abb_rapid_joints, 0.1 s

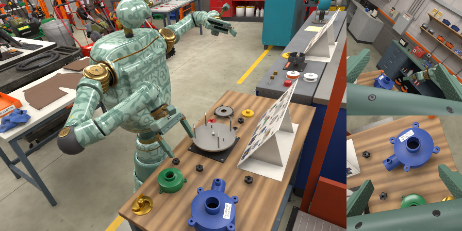R joints 68 62 -58 131 -160 112 29, 458 -270 1142, 54 -4 -84, -7 -100 0, 110. L joints 60 96 -40 138 -22 12 -36, 391 209 1388, 60 -80 4, -75 -54 39, 110. Torso joints 426. Base. Camera 864 -778 1717, -53 63 -57, 82 56 -13
T_ROB_R: MoveAbsJ [67.9,61.5,-58.1,130.9,-160.4,111.6,28.6], vmax, fine, tool0;
T_ROB_R: g_MoveTo 110.0;
T_ROB_L: MoveAbsJ [59.8,95.9,-40.5,137.8,-21.8,12.2,-36.5], vmax, fine, tool0;
T_ROB_L: g_MoveTo 110.0;
Set_torso [425.7];
Set_base [0.0,0.0,0.0];

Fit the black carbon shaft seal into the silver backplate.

T_ROB_L: MoveAbsJ [58.2,94.9,-41.0,137.2,-40.2,25.7,-25.7], vmax, fine, tool0;
Set_base [0.0,-0.1,0.0];
